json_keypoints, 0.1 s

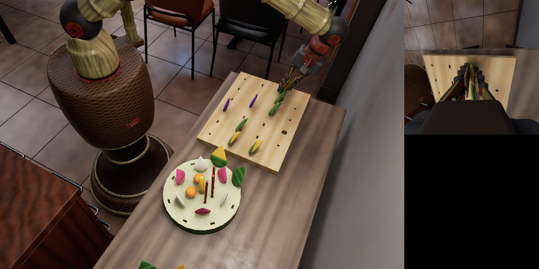R 537 492 876, -30 -11 -95, 89 34 -32, 10. Base. Camera 935 -266 1640, -46 39 -80, 66 75 -1
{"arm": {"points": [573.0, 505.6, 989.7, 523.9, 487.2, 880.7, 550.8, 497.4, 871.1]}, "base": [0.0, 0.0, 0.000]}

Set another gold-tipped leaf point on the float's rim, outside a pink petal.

{"arm": {"points": [572.9, 505.3, 992.1, 524.1, 487.1, 883.0, 550.6, 497.1, 873.5]}, "base": [0.1, 0.1, 0.000]}
